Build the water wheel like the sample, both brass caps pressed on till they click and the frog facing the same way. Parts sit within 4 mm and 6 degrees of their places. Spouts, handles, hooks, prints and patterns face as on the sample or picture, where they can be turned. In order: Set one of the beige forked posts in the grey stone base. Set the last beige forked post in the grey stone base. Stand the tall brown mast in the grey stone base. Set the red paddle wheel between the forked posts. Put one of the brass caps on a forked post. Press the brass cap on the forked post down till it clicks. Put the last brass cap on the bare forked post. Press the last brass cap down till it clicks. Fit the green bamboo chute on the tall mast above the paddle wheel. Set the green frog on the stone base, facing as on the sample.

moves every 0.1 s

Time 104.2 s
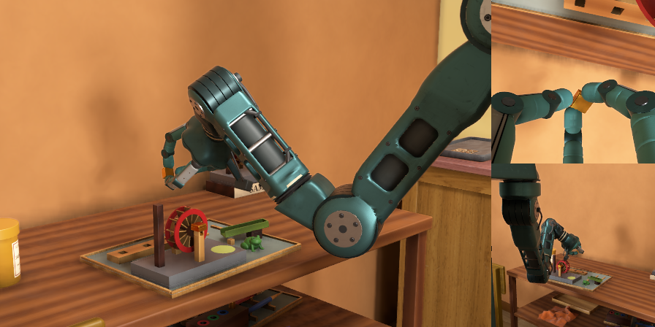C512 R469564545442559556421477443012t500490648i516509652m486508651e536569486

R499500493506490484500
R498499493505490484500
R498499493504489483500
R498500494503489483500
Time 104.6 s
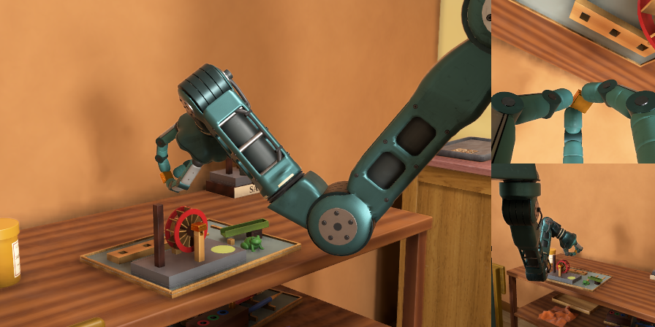C512 R468564542449568553428499431012t500490648i516509652m486508651e533567485

R498501494503489484500
R498501493503489484500
R498501493502488484500
R498501494501488484500
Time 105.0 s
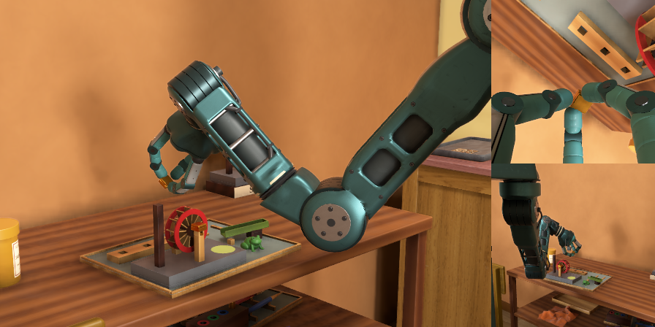C512 R468565539458577548442518421012t500490648i516509652m486508651e530566485

R498501495500488484500
R498501495500487485500
R499501494500487485500
R499502494499487485500
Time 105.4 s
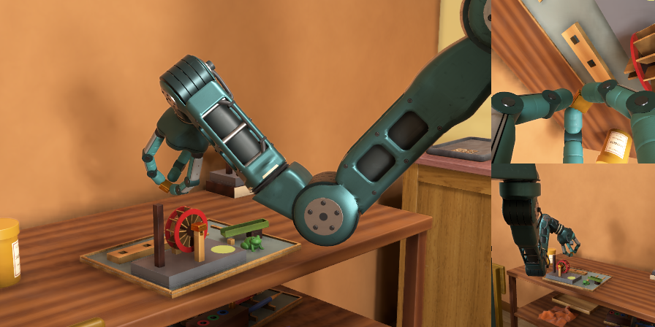C512 R467566537469586541463529412012t500490648i516509652m486508651e528564485

R498502495498487485500
R498502495498487485500
R498502495498487485500
R498503495497487486500
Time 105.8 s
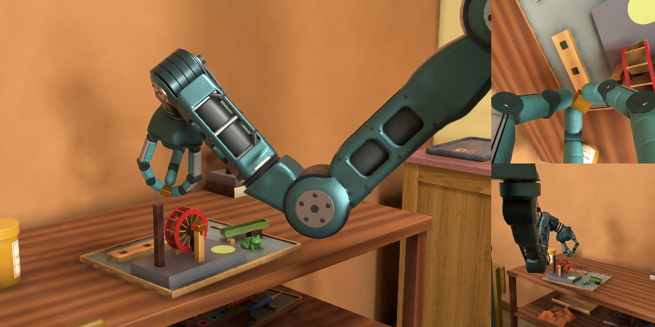C512 R467567534481592534486532406012t500490648i516509652m486508651e525561485

R498503496496486486500
R499503496496487487500
R499502497497492492500
R500501499
